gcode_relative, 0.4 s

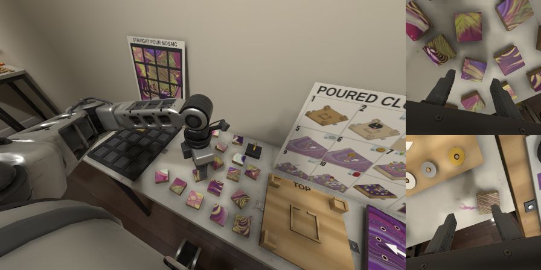R 239 -632 62, 0 1 -100, -18 -98 -1, 58. L 330 148 59, 0 0 -100, -71 -70 0, 58. Base. Head 25 44. Camera 114 35 433, 65 30 -69, 42 -91 0

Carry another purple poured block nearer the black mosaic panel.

T1 G91 G1 X-8.3 Y-24.5 Z-3.6 A-0.1 B-0.3 C-2.7 S57.8
